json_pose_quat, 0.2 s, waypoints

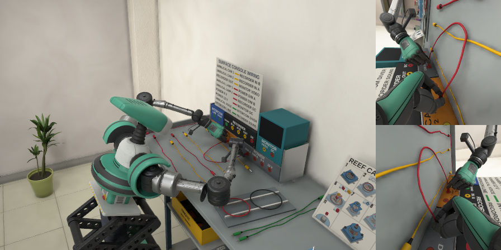R 677 -116 40, 70 -1 -72, 0 100 -1, 0, tips 17 37 124, 17 54 125, 7 44 67, -10 41 59, -21 40 54. L 678 57 40, 71 -1 -71, 1 100 0, 0, tips 16 -36 124, 17 -53 126, 6 -44 66, -10 -41 58, -21 -40 53. Base. Camera -309 -1324 948, 43 79 -43, 88 -47 0
{"right": {"position": [0.677, -0.116, 0.040], "rotation": [0.375, -0.001, 0.927, -0.008], "gripper": 0.000, "thumb": [0.017, 0.037, 0.124], "index": [0.017, 0.054, 0.125], "middle": [0.007, 0.044, 0.067], "ring": [-0.010, 0.041, 0.059], "little": [-0.021, 0.040, 0.054]}, "left": {"position": [0.678, 0.057, 0.040], "rotation": [0.382, 0.006, 0.924, -0.003], "gripper": 0.000, "thumb": [0.016, -0.036, 0.124], "index": [0.017, -0.053, 0.126], "middle": [0.006, -0.044, 0.066], "ring": [-0.010, -0.041, 0.058], "little": [-0.021, -0.040, 0.053]}, "base": [0.000, 0.000, 0.000]}

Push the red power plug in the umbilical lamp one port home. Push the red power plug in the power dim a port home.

{"right": {"position": [0.689, -0.118, 0.038], "rotation": [0.377, 0.001, 0.926, -0.008], "thumb": [0.016, 0.047, 0.121], "index": [0.017, 0.045, 0.122], "middle": [0.007, 0.044, 0.064], "ring": [-0.010, 0.041, 0.058], "little": [-0.021, 0.041, 0.053]}, "left": {"position": [0.691, 0.060, 0.040], "rotation": [0.384, 0.004, 0.923, -0.002], "thumb": [0.016, -0.044, 0.122], "index": [0.018, -0.044, 0.123], "middle": [0.006, -0.045, 0.065], "ring": [-0.010, -0.042, 0.057], "little": [-0.021, -0.041, 0.052]}}
